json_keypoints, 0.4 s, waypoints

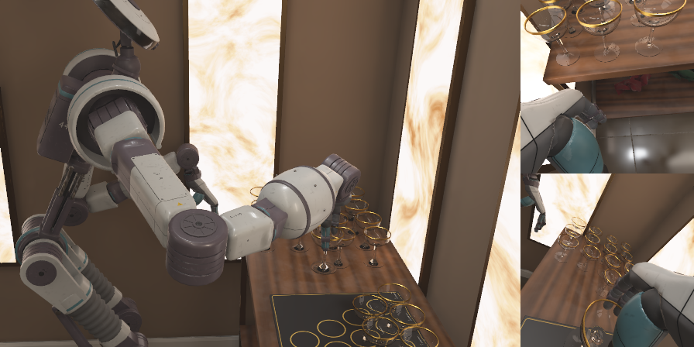R 593 -368 975, 1 0 -100, 52 85 1, 76, tips 21 2 154, 30 98 155, 6 98 154. L 365 209 747, -42 -26 -87, -89 -8 46, 119, tips 21 14 152, 30 -130 154, 6 -130 154. Base. Camera -86 -1654 1732, 32 87 -38, 94 -33 4
{"right": {"points": [592.0, -367.9, 1095.2, 568.0, -408.7, 974.9, 617.7, -326.7, 975.4], "thumb": [20.9, 1.8, 154.1], "index": [30.1, 98.3, 154.9], "middle": [5.6, 97.9, 154.3]}, "left": {"points": [415.9, 241.0, 850.9, 303.5, 203.8, 778.7, 426.7, 214.8, 715.2], "thumb": [21.4, 13.5, 151.9], "index": [29.9, -129.6, 153.6], "middle": [5.8, -130.1, 154.5]}, "base": [0.0, 0.0, 0.000]}

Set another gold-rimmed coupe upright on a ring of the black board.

{"right": {"points": [557.0, -525.4, 1105.2, 546.0, -564.8, 985.3, 566.7, -486.4, 985.1], "thumb": [22.9, 10.8, 155.1], "index": [29.8, 89.8, 154.2], "middle": [5.7, 95.7, 153.9]}, "left": {"points": [416.0, 240.8, 851.0, 303.6, 203.8, 778.8, 426.7, 214.8, 715.2], "middle": [5.7, -130.1, 154.5]}, "base": [0.1, 0.0, 0.000]}
